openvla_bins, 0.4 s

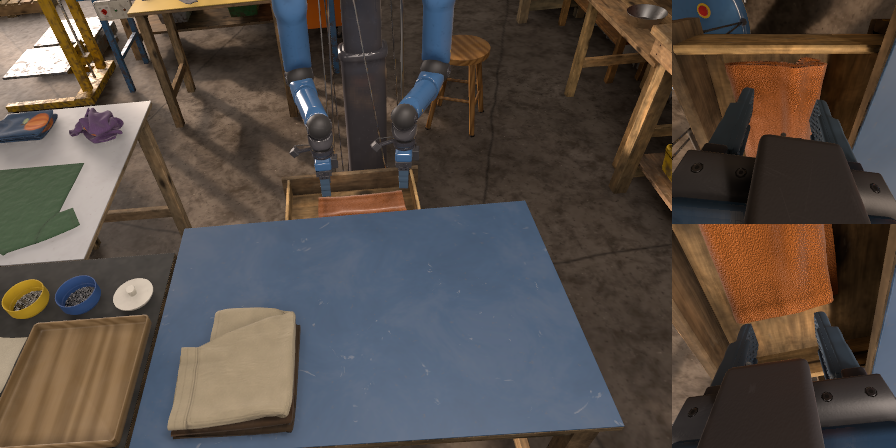R -32 -123 1623, 8 75 66, 3 66 -75, 60. L 220 -149 1603, 9 74 66, -15 67 -73, 60. Base. Camera 1911, -8 -70 -71

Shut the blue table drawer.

128 128 128 128 128 128 163 157 126 120 136 169 166 162 128 128 128
